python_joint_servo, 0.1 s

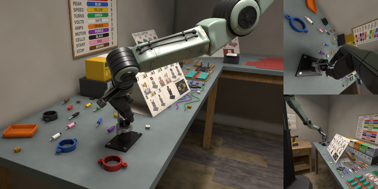R joints -87 39 38 -43 -90 68, 248 550 92, 12 -45 -88, 97 26 0, 2, tips 20 40 149, 21 71 151, 8 53 82, -13 49 74. Torso joints 819. Base. Camera -480 778 443, 88 -34 -34, -35 -94 1
arm.servo_j([-1.526, 0.675, 0.661, -0.753, -1.578, 1.187])
arm.gripper.move(0.002)
arm.move_thumb(0.020, 0.040, 0.149)
arm.move_index(0.021, 0.071, 0.151)
arm.move_middle(0.008, 0.053, 0.082)
arm.move_ring(-0.013, 0.049, 0.074)
torso.move(0.819)
base.move(0.000, 0.000, 0.000)

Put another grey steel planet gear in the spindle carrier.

arm.servo_j([-1.526, 0.674, 0.663, -0.752, -1.577, 1.188])
arm.gripper.move(0.003)
arm.move_index(0.021, 0.072, 0.151)
